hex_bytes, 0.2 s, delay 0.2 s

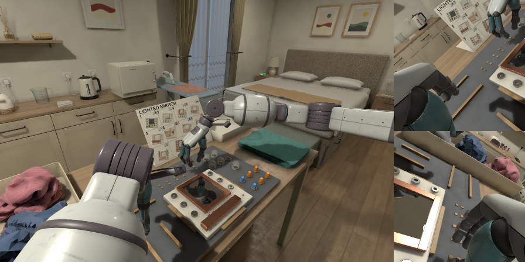R -1 511 747, 3 100 2, -87 3 -49, 27, tips 22 36 152, 33 84 154, 9 83 153. L -146 427 395, 0 100 0, 40 0 -92, 119, tips 21 12 152, 30 -128 154, 6 -128 154. Base. Camera 599, 1 44 90, 100 -2 0

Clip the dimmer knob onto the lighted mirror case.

7197D68427C180F954BC17F679480D80882E804800833811800800800800800800006800800800800800800800800800800800800
